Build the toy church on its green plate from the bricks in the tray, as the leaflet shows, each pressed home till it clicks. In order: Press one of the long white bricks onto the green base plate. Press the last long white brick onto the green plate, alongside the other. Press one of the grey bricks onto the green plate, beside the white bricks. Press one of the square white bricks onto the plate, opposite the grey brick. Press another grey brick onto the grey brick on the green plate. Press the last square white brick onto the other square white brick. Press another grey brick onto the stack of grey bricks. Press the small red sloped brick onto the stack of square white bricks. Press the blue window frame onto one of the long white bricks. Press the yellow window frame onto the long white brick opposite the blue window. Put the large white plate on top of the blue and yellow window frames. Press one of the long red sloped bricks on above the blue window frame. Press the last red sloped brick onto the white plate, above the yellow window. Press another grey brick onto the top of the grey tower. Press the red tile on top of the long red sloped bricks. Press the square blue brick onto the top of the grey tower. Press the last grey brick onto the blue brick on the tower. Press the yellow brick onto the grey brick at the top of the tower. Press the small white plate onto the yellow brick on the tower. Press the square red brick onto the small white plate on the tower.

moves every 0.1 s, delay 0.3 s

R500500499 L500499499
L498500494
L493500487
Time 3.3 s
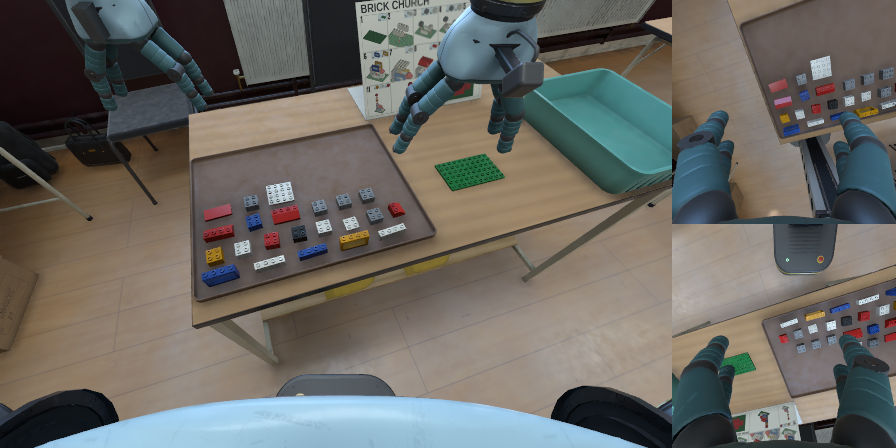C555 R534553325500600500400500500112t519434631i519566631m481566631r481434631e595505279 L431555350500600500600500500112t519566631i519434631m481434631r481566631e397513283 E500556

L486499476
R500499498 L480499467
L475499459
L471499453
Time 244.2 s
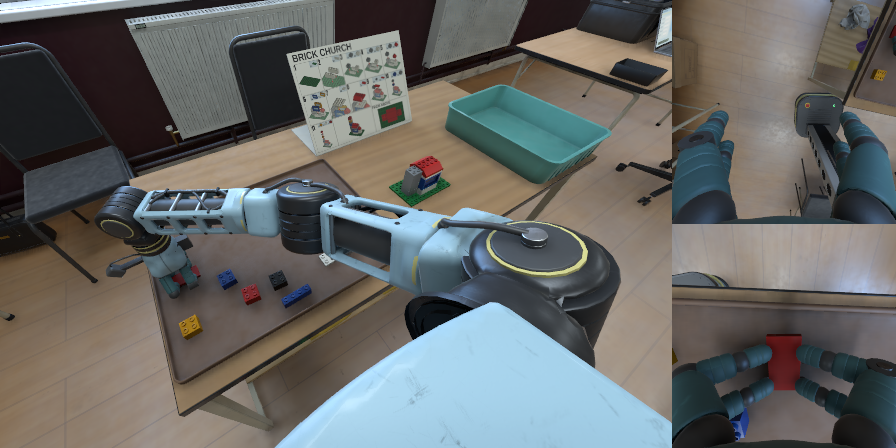C549 R413634328500600500443500582020t519482609i519518609m481518609r481482609e489572320 L377556237500600500572500569112t519566631i519434631m481434631r481566631e393527167 E456550

R502486499
R501485499
R502486500e498491503
R501490500
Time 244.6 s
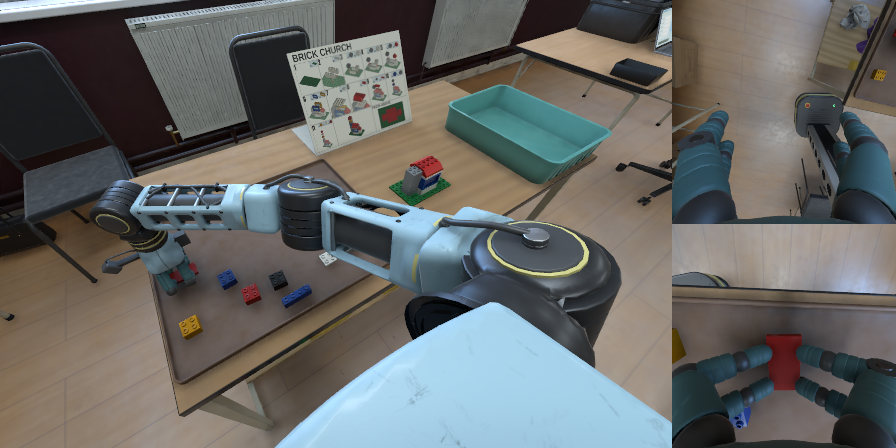C549 R413631328500600500443500582020t519482609i519518609m481518609r481482609e489571321 L377556237500600500572500569112t519566631i519434631m481434631r481566631e393527167 E456550

R502494500
hold
hold
hold
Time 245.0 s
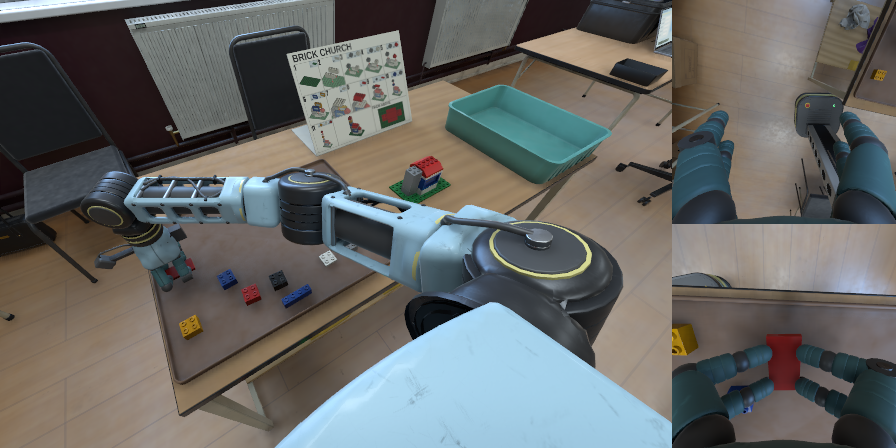C549 R413626328500600500443500582020t519482609i519518609m481518609r481482609e489569322 L377556237500600500572500569112t519566631i519434631m481434631r481566631e393527167 E456550

R509495504
R518492508
R532490516
R545491523
R555491528
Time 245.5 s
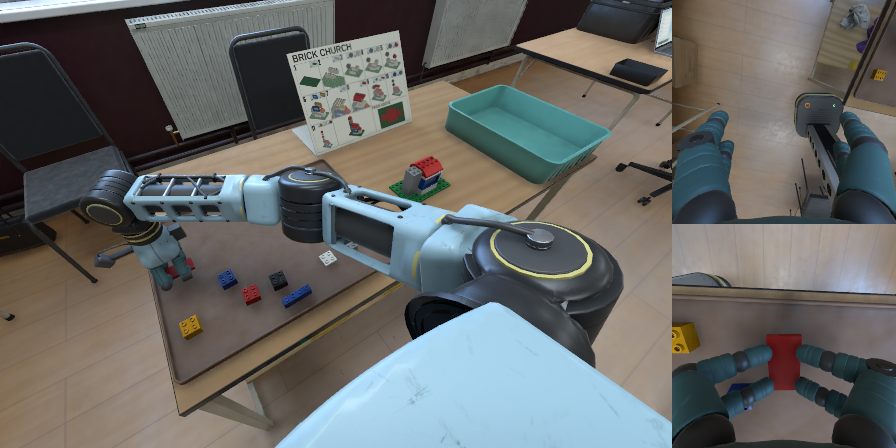C549 R413626329500600500443500582020t519482609i519518609m481518609r481482609e490569323 L377557237500600500572500569112t519566631i519434631m481434631r481566631e393527167 E456550

R561491531
R563492532e558499527
R564491533
R565491533
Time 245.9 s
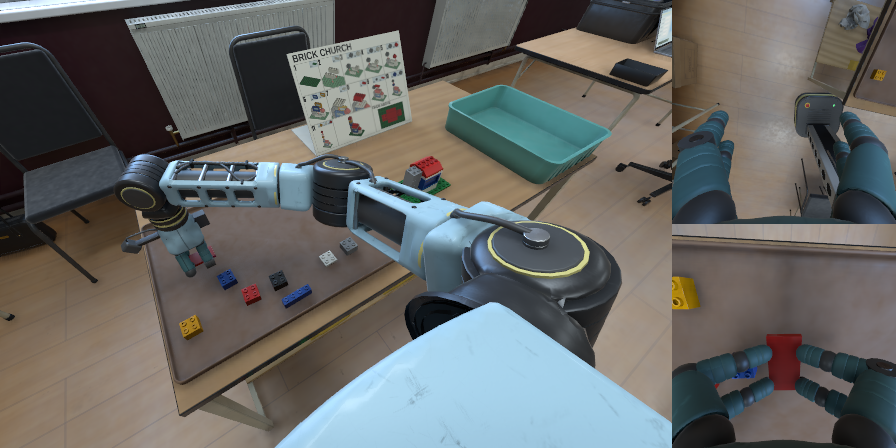C549 R426623335499600500443499582020t519482609i519518609m481518609r481482609e503571332 L377556237500600500572500569112t519566631i519434631m481434631r481566631e393527166 E456550

R565491533
R565491533500501499500
R565491533
R565491533
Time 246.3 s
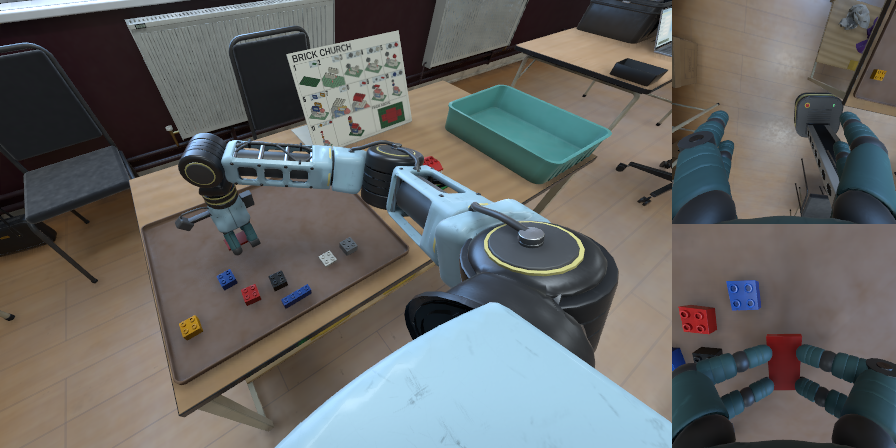C549 R447620346499600500443499582020t519482609i519518609m481518609r481482609e524570341 L377557237500600500572500569112t519566631i519434631m481434631r481566631e393527166 E456550

R564491533
R564491533
R564491533
R564491533
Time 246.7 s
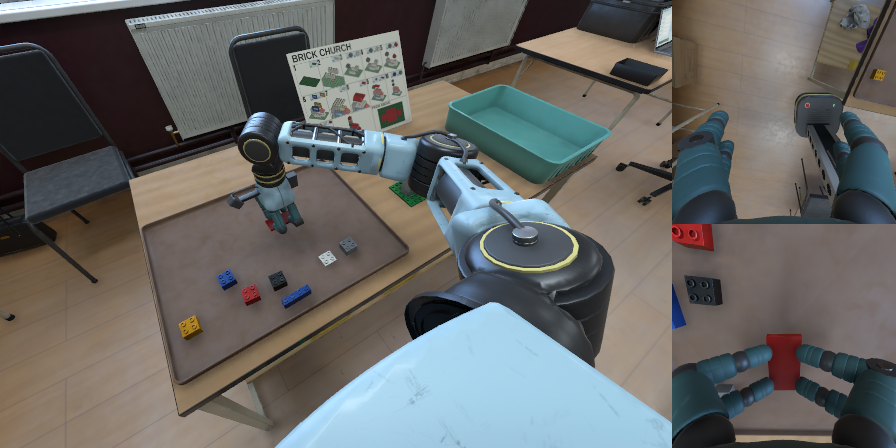C549 R469617357499600501443499582020t519482609i519518609m481518609r481482609e544567343 L377556237500600500572500569112t519566631i519434631m481434631r481566631e393527166 E456550

R564491533500501499500
R564490533
R564490532
R564490532
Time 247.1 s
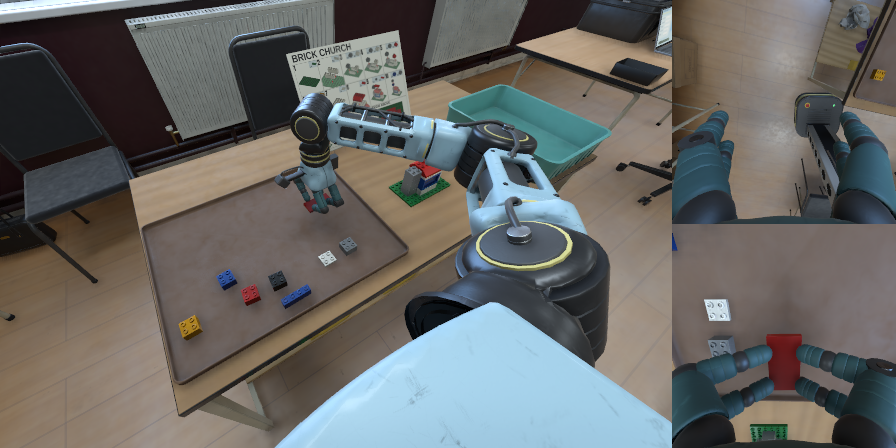C549 R490614368499600500443499582020t519482609i519518609m481518609r481482609e562561340 L377556237500600500572500569112t519566631i519434631m481434631r481566631e393527166 E456550

R563490532
R563491532
R563491532
R563491532
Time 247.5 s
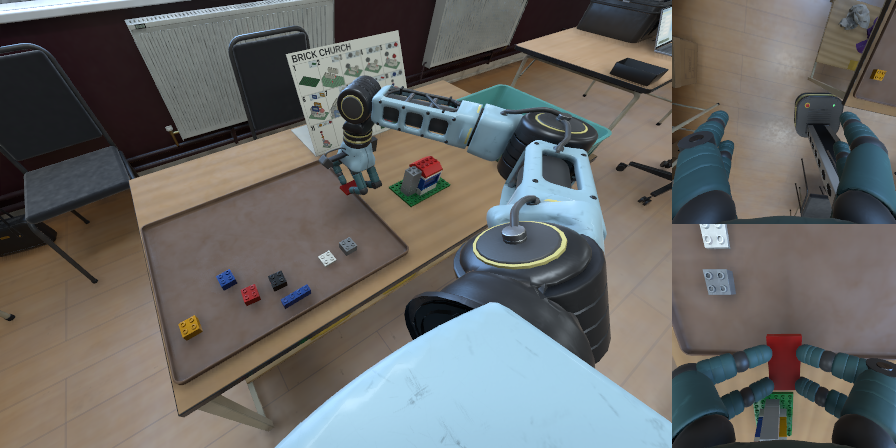C549 R512611380500600500444500583020t519482609i519518609m481518609r481482609e574554335 L377556237500600500572500569112t519566631i519434631m481434631r481566631e393527166 E456550

R563490531
R562491531
R559492529500501499500
R551499525
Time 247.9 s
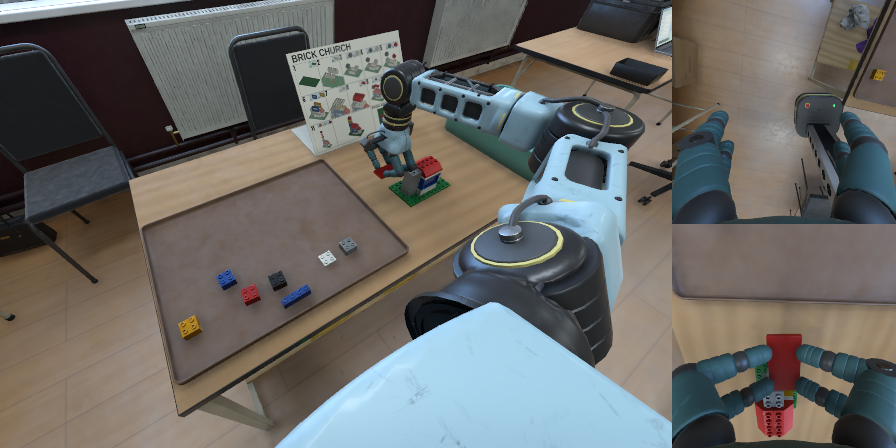C549 R533608391500600500444500583020t519482609i519518609m481518609r481482609e580549330 L376556237500600500572500569112t519566631i519434631m481434631r481566631e393527166 E456550

R541506520
R526512513501500499500
R514515507
R505512502
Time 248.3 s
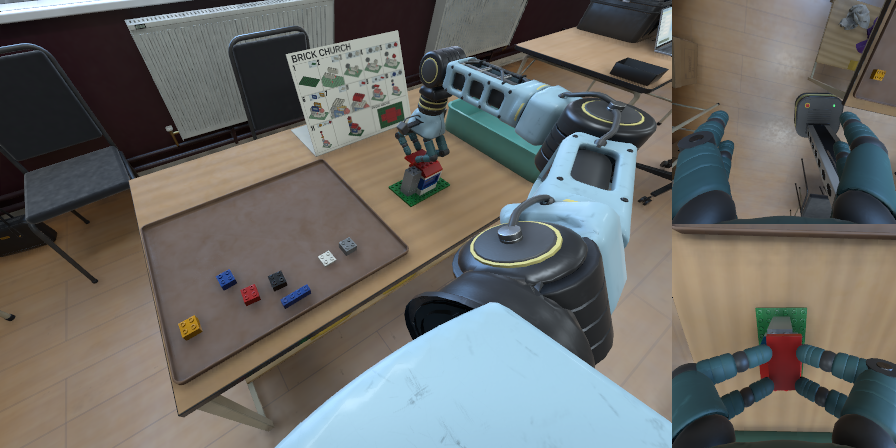C549 R553606401500600499445500583020t519482609i519518609m481518609r481482609e581548330 L376556237500600500572500569112t519566631i519434631m481434631r481566631e392527166 E456550

hold
hold
hold
hold
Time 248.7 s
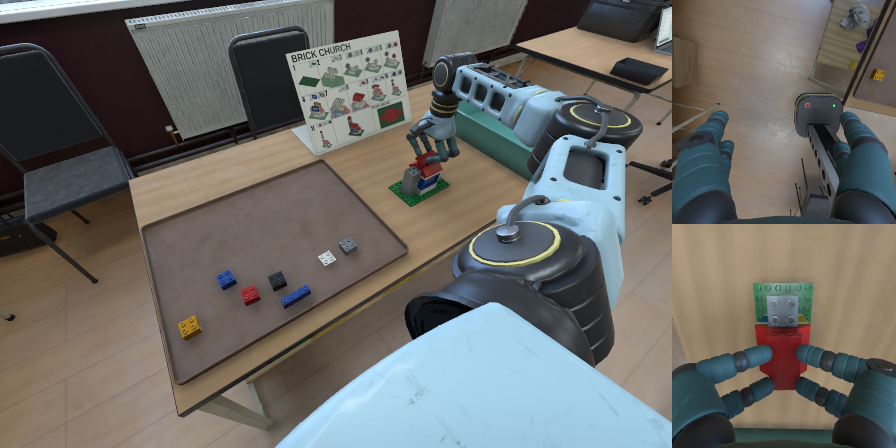C549 R560610405500600500445500583020t519482609i519518609m481518609r481482609e579550331 L376556237500600500572500569112t519566631i519434631m481434631r481566631e392527166 E456550

hold
R500499498
R499499498
hold
R499499498
hold
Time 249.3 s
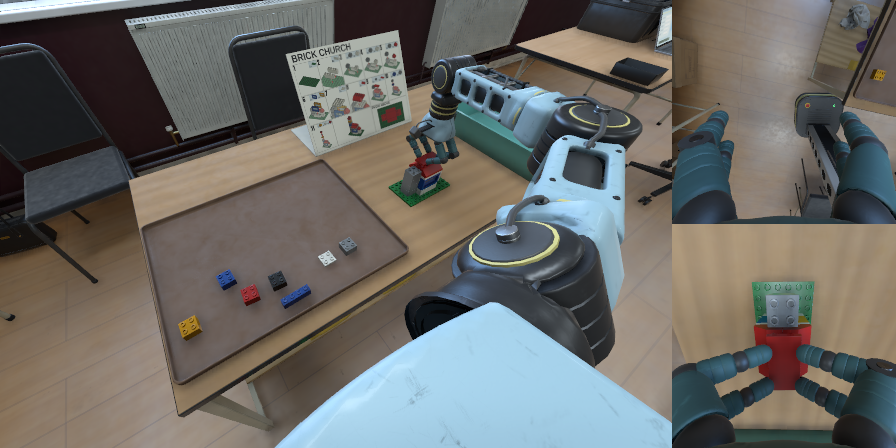C549 R560611405501600500445500583020t519482609i519518609m481518609r481482609e579550331 L376556237500600500572500569112t519566631i519434631m481434631r481566631e392527166 E456550

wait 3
R501501498500501501500
hold
R501502498
R501502498
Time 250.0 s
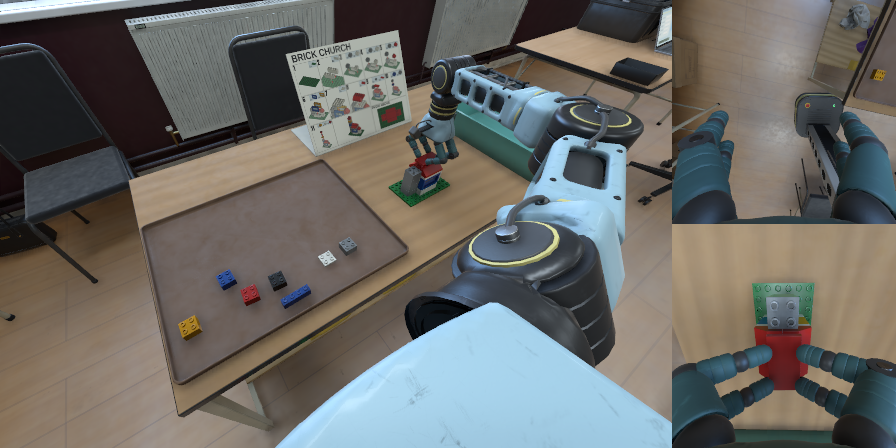C549 R560611404501600500445500583020t519482609i519518609m481518609r481482609e580550331 L376556237500600500572500569112t519566631i519434631m481434631r481566631e392527166 E456550

R500502499
R500501499
hold
hold
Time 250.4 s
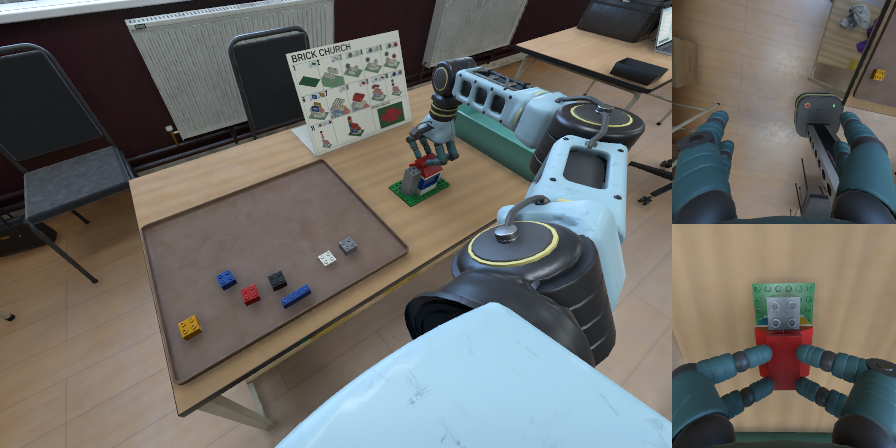C549 R560612404500600500445500584020t519482609i519518609m481518609r481482609e580550330 L376556237500600500572500569112t519566631i519434631m481434631r481566631e392527166 E456550

R500502499
R500504499
R500506499
R500508499
R500510499
R500512499t500504499
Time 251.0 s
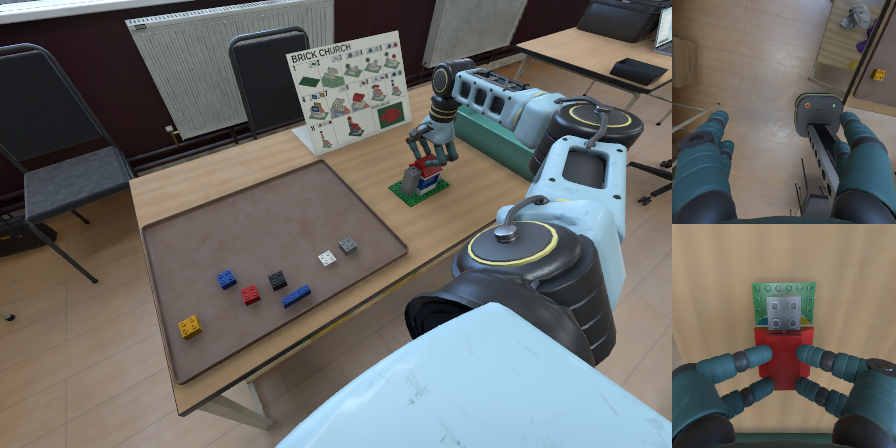C549 R560613405500600500445500584020t519482609i519518609m481518609r481482609e580550331 L376556237500600500572500569112t519566631i519434631m481434631r481566631e392527167 E456550

R500514499
R500515499
R500513499
hold
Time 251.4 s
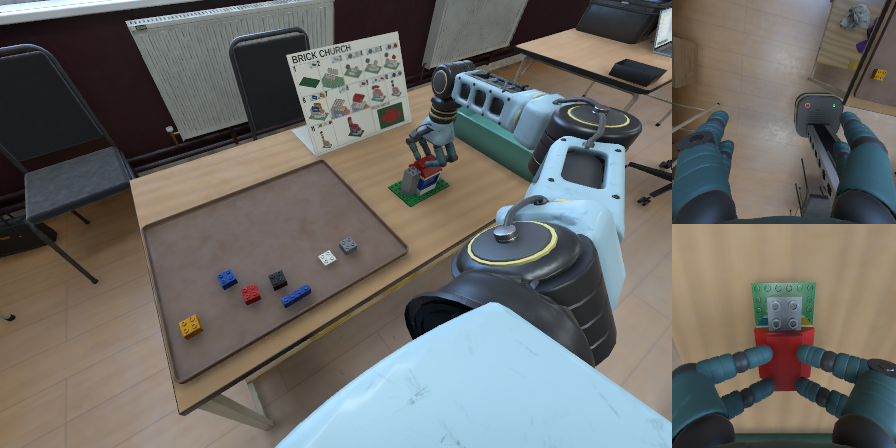C549 R560613405500600501445499584020t519483608i519519608m481519608r481483608e580550332 L376557237500600500572500569112t519566631i519434631m481434631r481566631e393527168 E456550

hold
R500507500t500503499i500494498m500494498r500505498
R500503500t500501500i500498500m500498500r500502500
R500499500t500499500i500501500m500501500r500499500
R500496499t500497500i500503500m500503500r500497500
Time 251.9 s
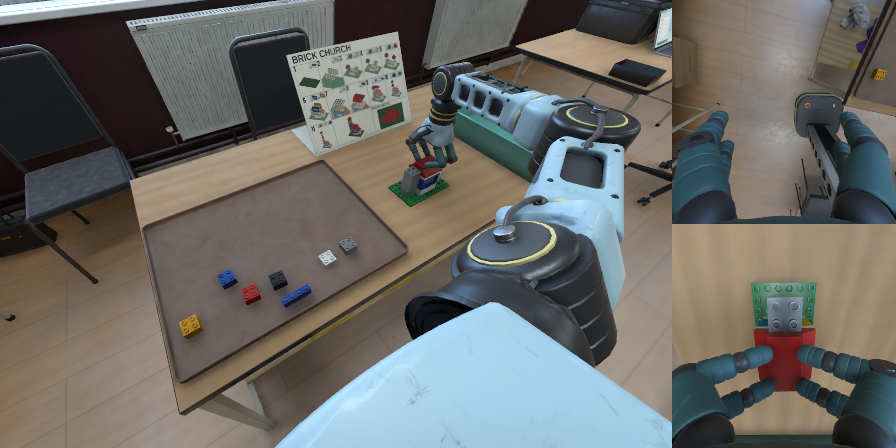C549 R560614405499600501445499584020t519483608i519519608m481519608r481483607e580550332 L376557237500600500572500569112t519566631i519434631m481434631r481566631e393527168 E456550

R500495499t500495500i500505501m500505501r500495500
Rt500492502i500506502m500506502r500492502
hold
R500497498t500496502r500496502
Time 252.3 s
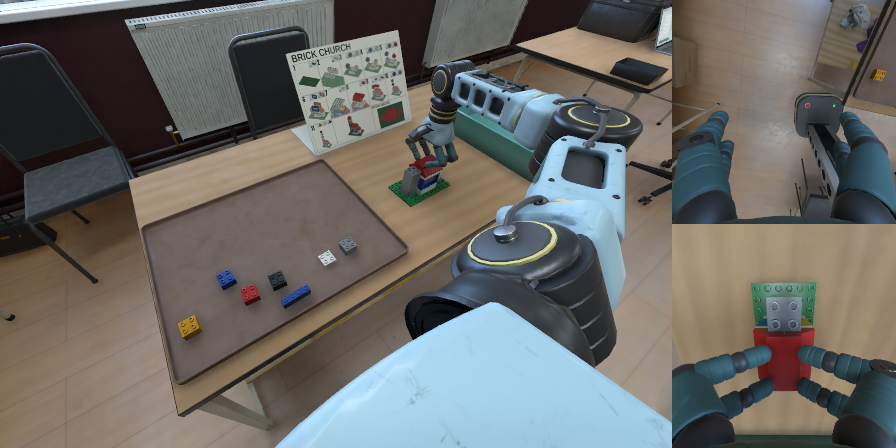C549 R560613404500600500445500584023t519481608i519521608m481521608r481481608e580550330 L376556237500600500572500569112t519566631i519434631m481434631r481566631e392527167 E456550

R500493499
R500488499i500501501m500501501r500499501
R500481499
R501478499
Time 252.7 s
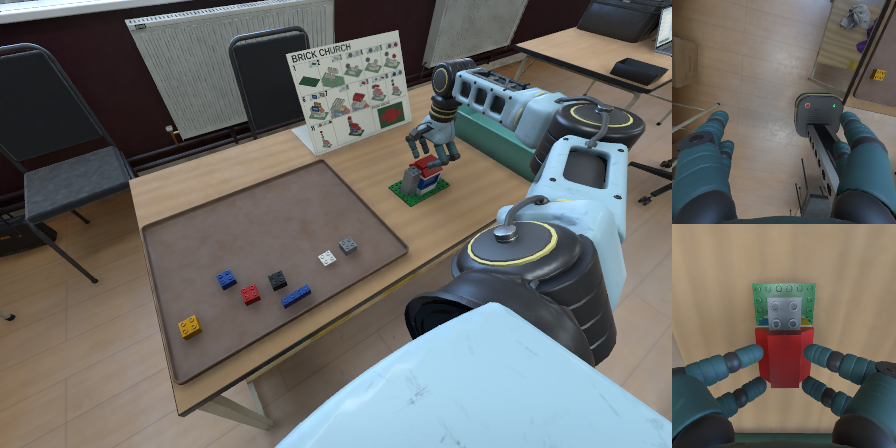C549 R560612404500600500445500584035t519474610i519525610m481525610r481475610e580550330 L376556237500600500572500569112t519566631i519434631m481434631r481566631e392527166 E456550

R501482499
hold
hold
hold
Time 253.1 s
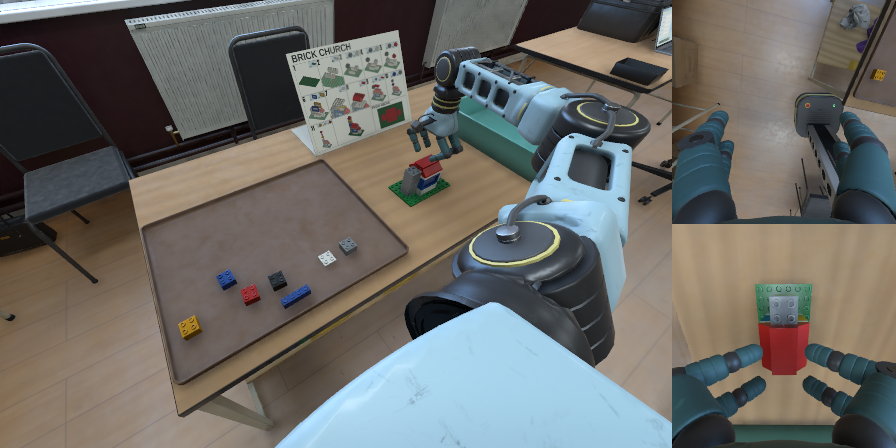C549 R560606404500600500445500584036t519474610i519526611m481526610r481474610e580549330 L376556237500600500572500569112t519566631i519434631m481434631r481566631e392527166 E456550

hold
Rt500498502i500502502m500502502r500498502
Rt500490512i500510512m500510512r500489512
Rt500477519i500525519m500525519r500475519
Rt500469518i500533518m500533518r500467518
Rt500474509i500529510m500529510r500472510
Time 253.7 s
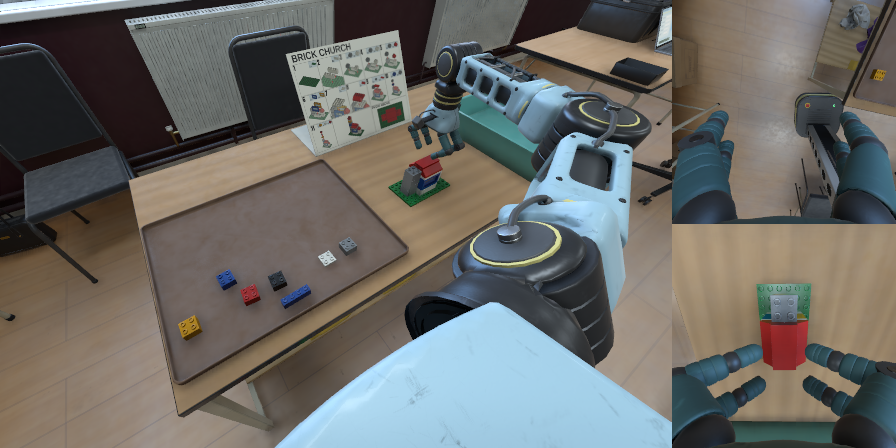C549 R560605404500600500445500584038t519473612i519527612m481527612r481473612e580549330 L376556237500600500572500569112t519566631i519434631m481434631r481566631e392527166 E456550

Ri500518503m500518503r500482503
Rt500492499r500491500
Rm500503500
Ri500501500
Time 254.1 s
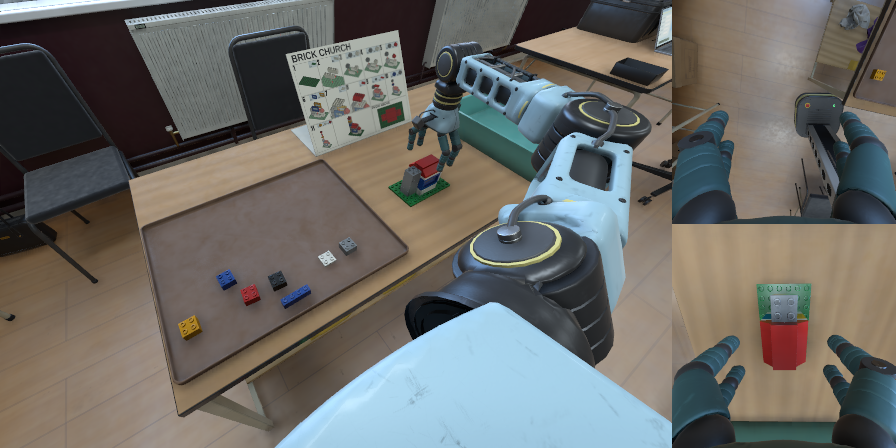C549 R560605404500600500445500584099t519442632i519558631m481558631r481443631e580549330 L376556237500600500572500569112t519566631i519434631m481434631r481566631e392527166 E456550

R498496497t500512500i500489500m500488500r500512500
R493491495m500488500
R483491488t500512500i500490500r500511500
R470496480t500511499i500490499m500490499r500510499
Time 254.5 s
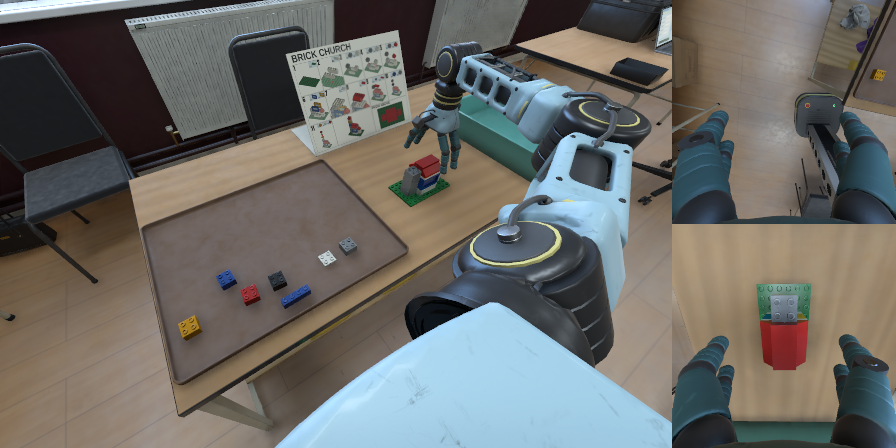C549 R560605404500600500445500584112t518435631i519565631m481565631r481434631e580549330 L376556237500600500572500569112t519566631i519434631m481434631r481566631e392527166 E456550

R458502472500499500500t500512500i500490500m500490500r500511500
R450505466t500512500i500490500m500489500r500511500
R445507463499499501500t500513500i500489500m500489500r500512500
R443507461t500512500i500490500m500489500r500511500
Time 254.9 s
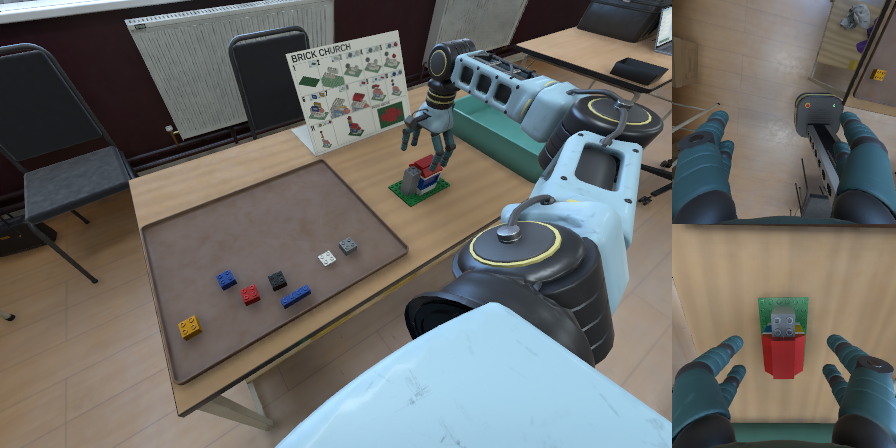C549 R553603400500600500445500584083t519452631i519551632m481551631r481449631e581547329 L376556237500600500572500569112t519566631i519434631m481434631r481566631e392527166 E456550

R443508461498499502500t500505500i500489500m500489500r500511500
R443508461t500504500i500489500m500490500r500505500
R443508461498499502500i500496500m500495500r500505500
R442508462499499502500t500501500m500499500r500501500
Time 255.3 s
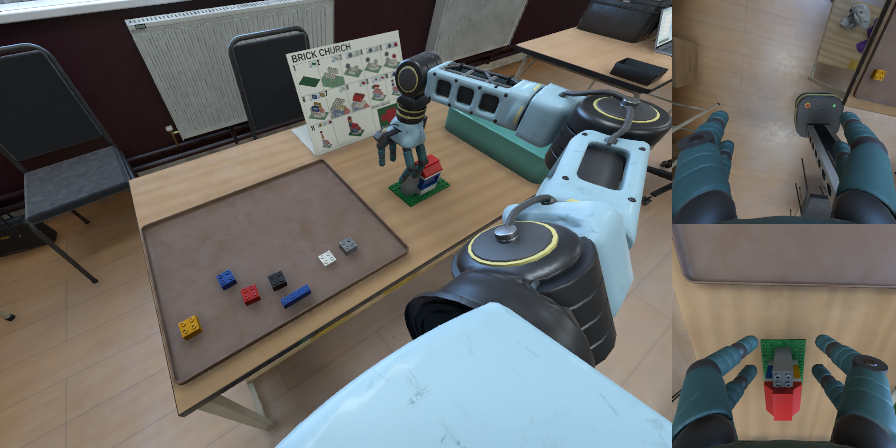C549 R535605388500600500445500583056t519467631i519539632m481538631r481462631e583546328 L376556237500600500572500569112t519566631i519434631m481434631r481566631e392527167 E456550

R442508462499499502500t500506499i500491498m500491498r500510498
R442507462499499502500t500501500i500497499m500498499r500503499
R443507462499499502500t500506499i500491498m500491498r500509498
R443507462499499502500t500498501i500501501m500502501r500498501e469522515
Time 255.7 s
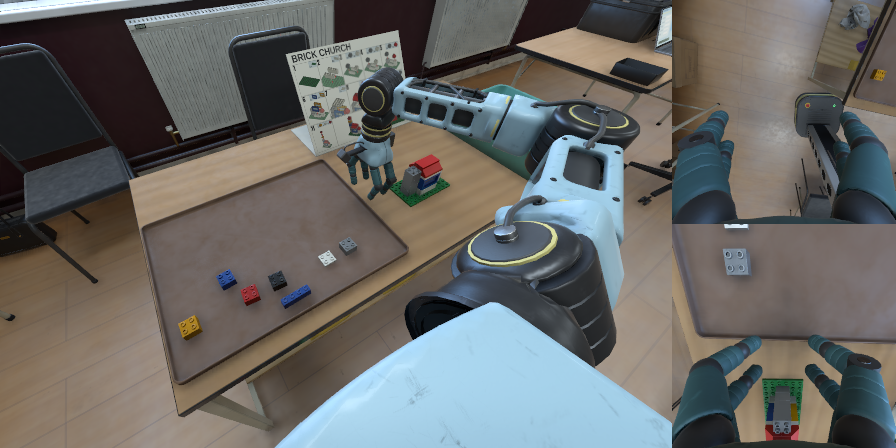C549 R515608376499600499444500583048t519469631i519533632m481532632r481467631e579550331 L376556237500600500572500569112t519566631i519434631m481434631r481566631e393527167 E456550

R443507462499499502500i500502501r500498501
R443507462499499502500m500504501
R443508462499499502500i500502500
R444508462
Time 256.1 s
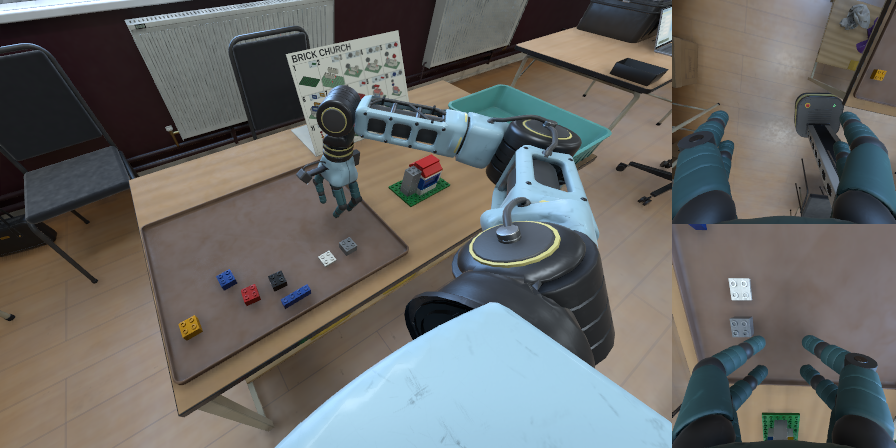C549 R496611363497600498443500582039t519472631i519527631m481527631r481473630e570558336 L377556237500600500572500569112t519566631i519434631m481434631r481566631e393527166 E456550

R444507462499499502500
R444507462
R443507462499499502500
R443507462
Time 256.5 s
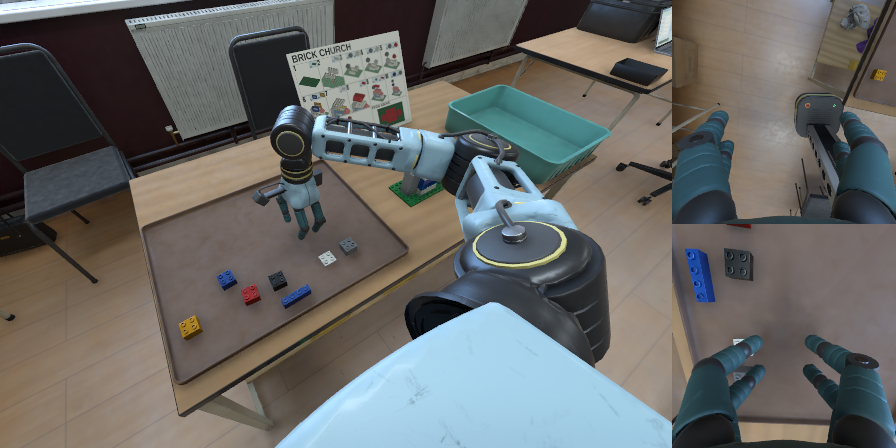C549 R476614351496600497442500581043t519470632i519530631m481530631r481471631e556566341 L377557237500600500572500569112t519566631i519434631m481434631r481566631e393527166 E456550

R444507462499499502500e445511494
R446507463e447508491
R451507466e451505489
R457506470
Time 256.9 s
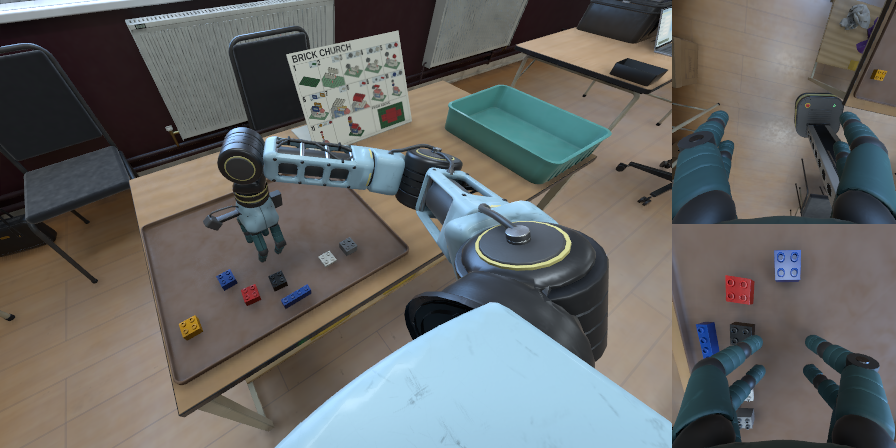C549 R456617338495600496441501581044t519470632i519530631m481530631r481470631e537573341 L377557237500600500572500569112t519566631i519434631m481434631r481566631e393527166 E456550

R465505477
R474506483
R484506489
hold
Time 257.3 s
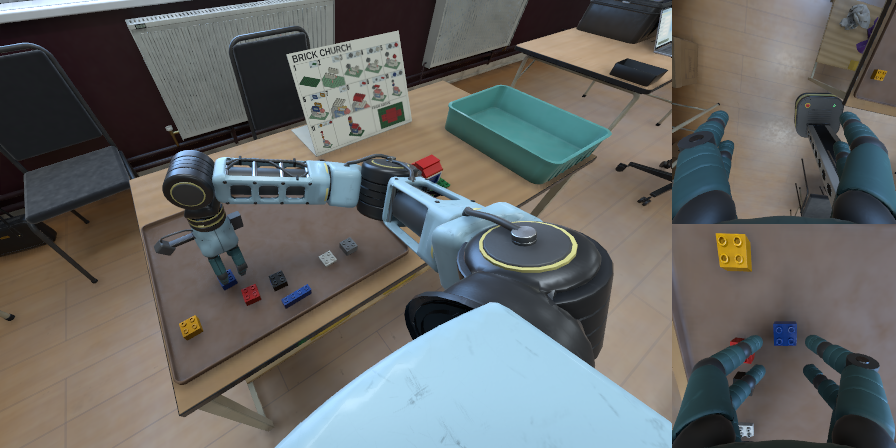C549 R439619327495600495441501581044t519470632i519530631m481530631r481470631e520575338 L377557237500600500572500569112t519566631i519434631m481434631r481566631e393527166 E456550

hold
hold
hold
hold
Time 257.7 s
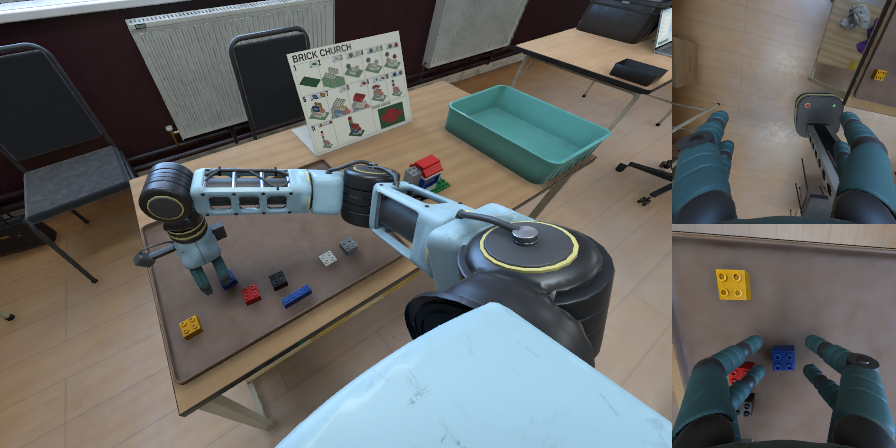C549 R434621323494600495441500581044t519470632i519530631m481530631r481470631e513576335 L377557237500600500572500569112t519566631i519434631m481434631r481566631e393527166 E456550

hold
R502500501
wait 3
R503506500
R503512499
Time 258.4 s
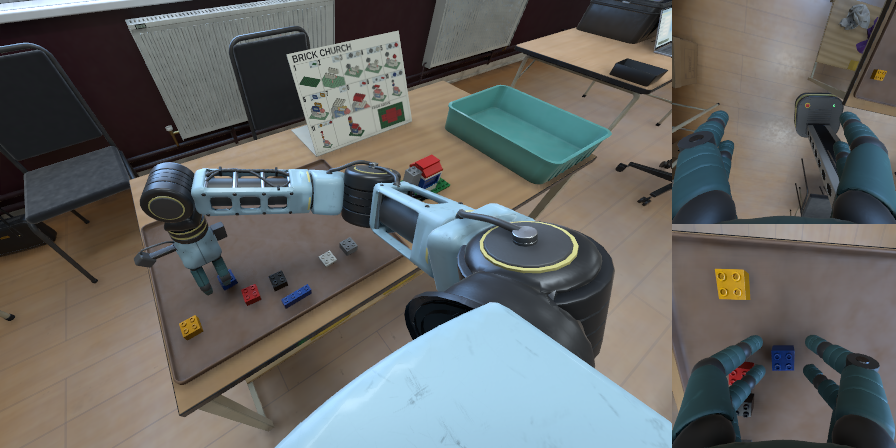C549 R434621324494600495441500581044t519470632i519530631m481530631r481470631e513576335 L377557237500600500572500569112t519566631i519434631m481434631r481566631e393527166 E456550

R503516499
R502515499
R502513500
R502511500
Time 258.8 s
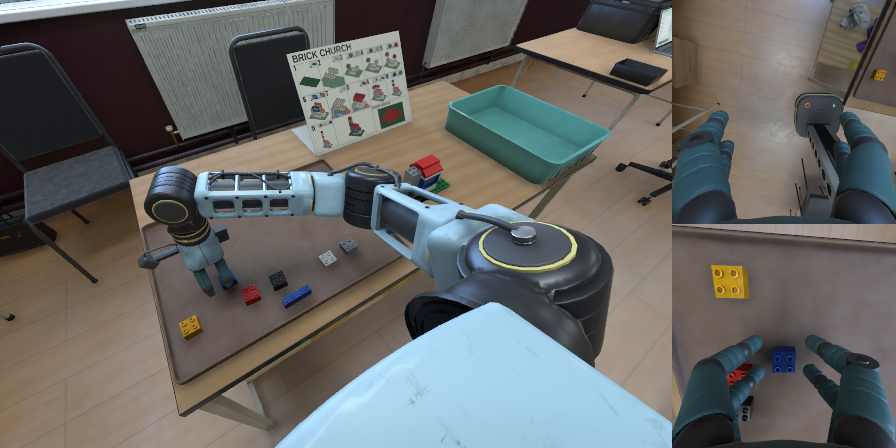C549 R434623324494600495441500581044t519470632i519530631m481530631r481470631e513577335 L377557237500600500572500569112t519566631i519434631m481434631r481566631e393527166 E456550

hold
R501503500
hold
hold
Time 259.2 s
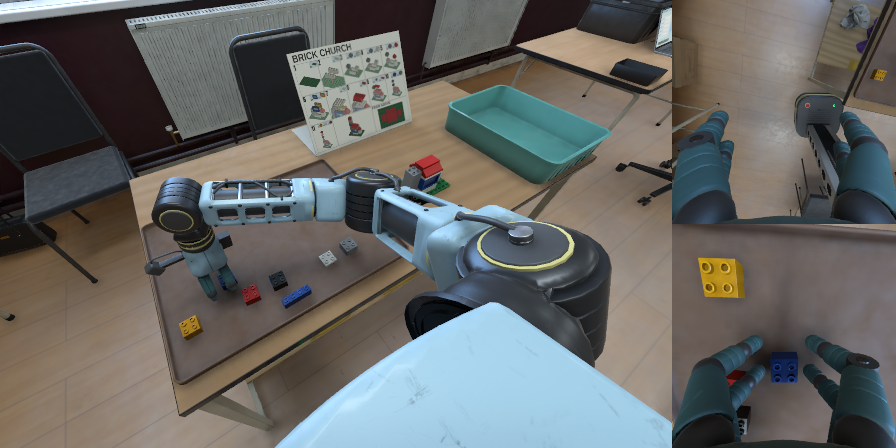C549 R434628323494600495441500581044t519470632i519530631m481530631r481470631e514579334 L377557237500600500572500569112t519566631i519434631m481434631r481566631e393527166 E456550

hold
Rt500506500i500489500m500489500r500510500
hold
Rt500506500i500495500m500494500r500505500
Rt500506500i500496500r500501500
Rt500504498i500495498m500494498r500506498
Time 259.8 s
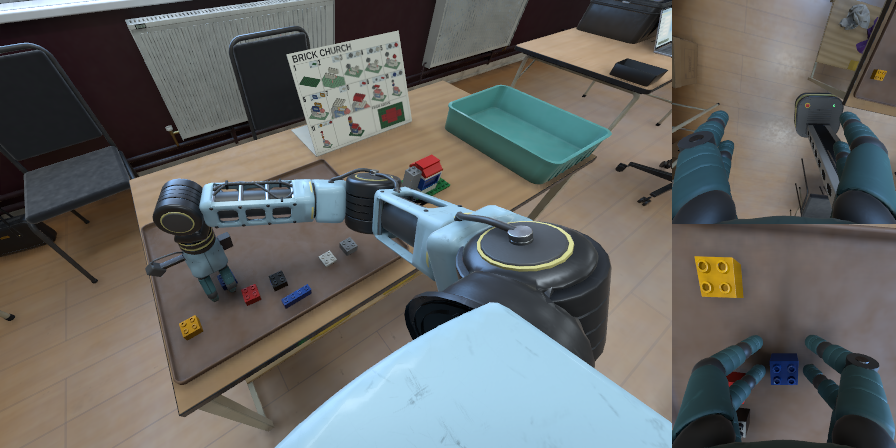C549 R434628324494600495441500581036t519473632i519526631m481525631r481474631e514579334 L377557237500600500572500569112t519566631i519434631m481434631r481566631e393527166 E456550

Rt500510496i500483494m500482494r500518494
Rt500516493i500474488m500471487r500529488
Rt500515494i500476488m500469486r500530486
Rt500508497i500488494m500472487r500528488
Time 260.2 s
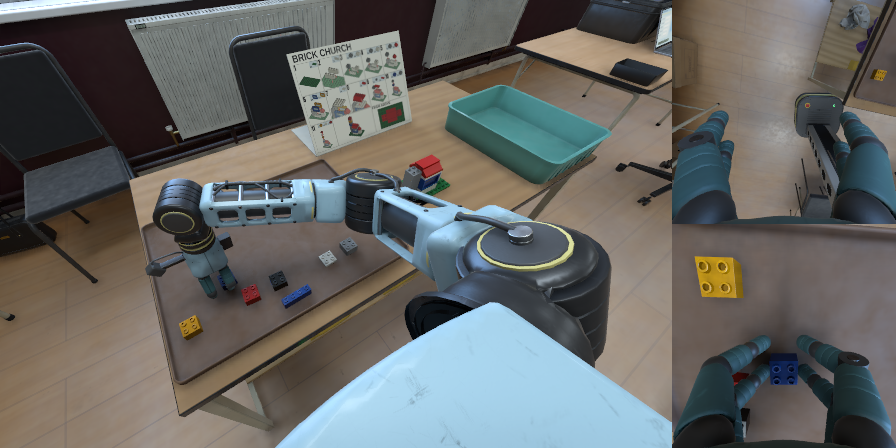C549 R434628324494600495441500581025t519479631i519520631m481522631r481477631e514579334 L377557237500600500572500569112t519566631i519434631m481434631r481566631e393527166 E456550

Rt500490505i500517507m500498500r500502500
R501496500i500518507r500503500
R501489500i500515506
R501481500t500497501m500496500r500505500
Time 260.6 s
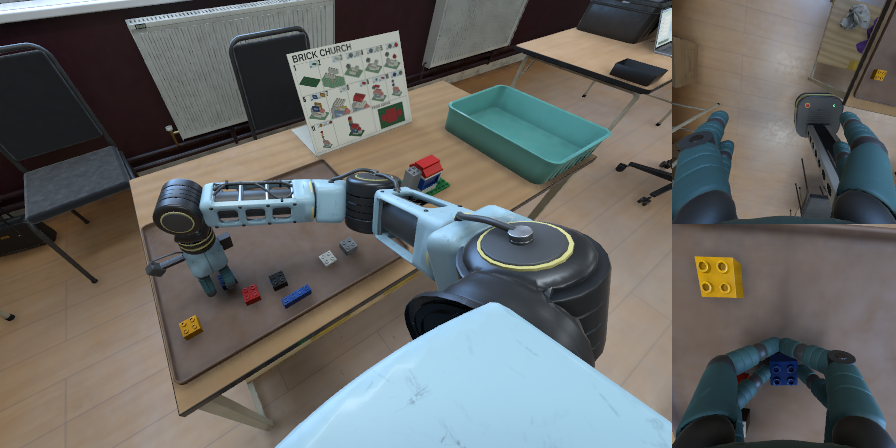C549 R434628324494600495441500581000t519490626i519502624m481520631r481479631e514579334 L377557237500600500572500569112t519566631i519434631m481434631r481566631e393527166 E456550

R502476500i500503501m500495499r500506499
R502478500m500494499r500506499
Rr500507499
R501493500m500493498r500507498
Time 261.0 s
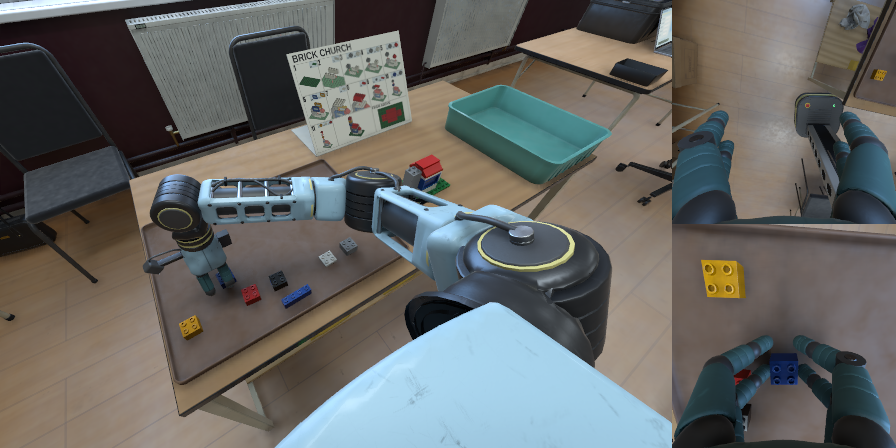C549 R434625324494600495441500581020t519481631i519518630m481522632r481478632e514578334 L377557237500600500572500569112t519566631i519434631m481434631r481566631e393527166 E456550

Rm500492498r500508498
hold
Rm500491498r500508498
R502499500r500509497
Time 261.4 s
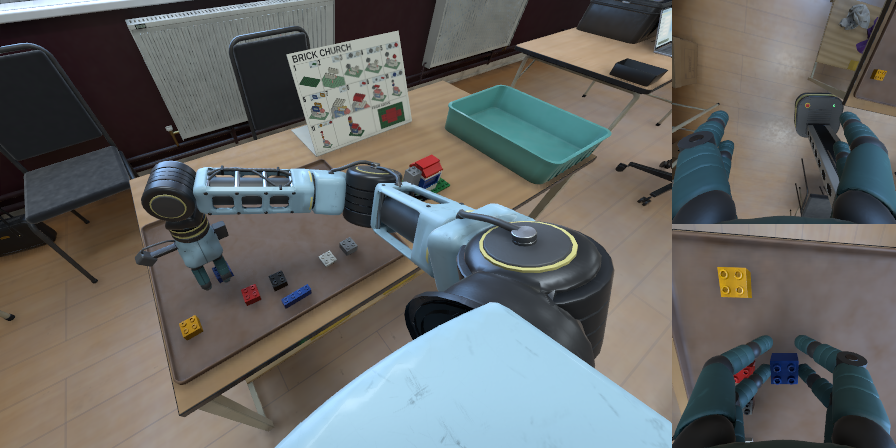C549 R434620324494600495441500581022t519481631i519519631m481522632r481478632e513576335 L377557237500600500572500569112t519566631i519434631m481434631r481566631e393527166 E456550

R507496504m500490497
R515493509
R527491516m500489497r500510497
R538492523
R547492530m500488496r500511496
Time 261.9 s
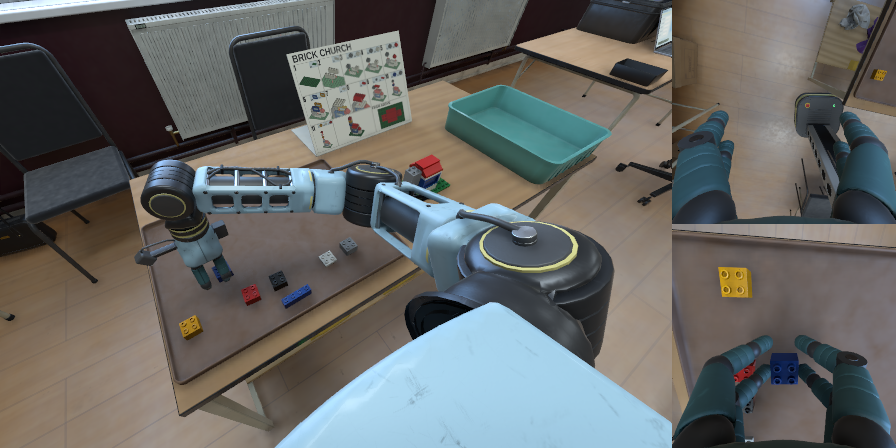C549 R435619324494600495441500581022t519481631i519519631m481522632r481479632e514576335 L377557237500600500572500569112t519566631i519434631m481434631r481566631e393527166 E456550

R553492534e552490513
R556492536m500487496r500512496
R557492536500501500500m500487496
R557492536r500513496
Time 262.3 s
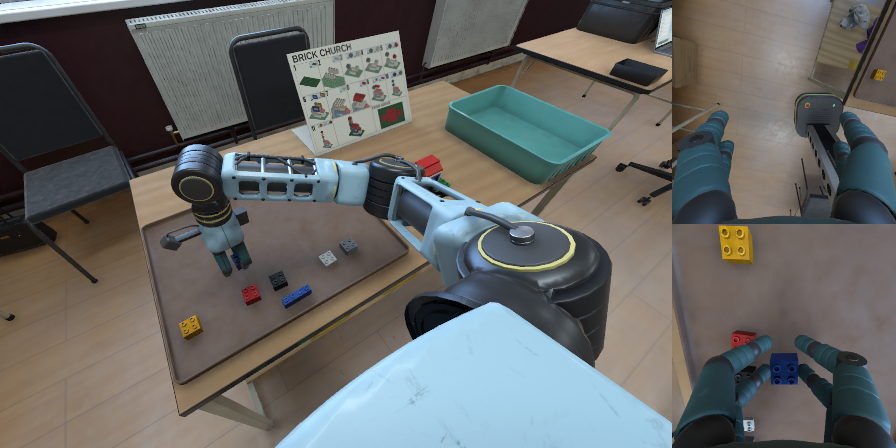C549 R446617331493600495441500581022t519481631i519519631m481522632r481479632e525575339 L377557237500600500572500569112t519566631i519434631m481434631r481566631e393527166 E456550

R558492536500501499500m500486495
R558491536r500514496
R557491536500501499500
R557492536500501499500m500485495
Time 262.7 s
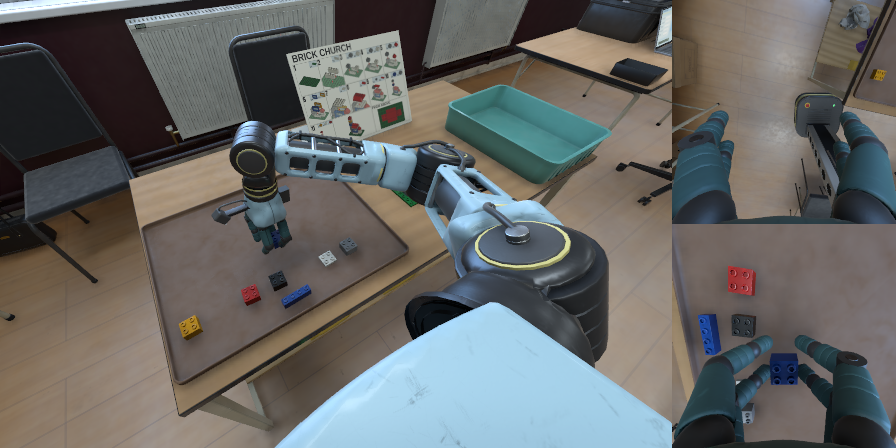C549 R464614343492600496441499581022t519481631i519519631m481521632r481478631e544571341 L377556237500600500572500569112t519566631i519434631m481434631r481566631e393527166 E456550

R557492536r500515495
R557492536500501499500r500516495
R557491535
R556491535500501499500m500484495r500517495
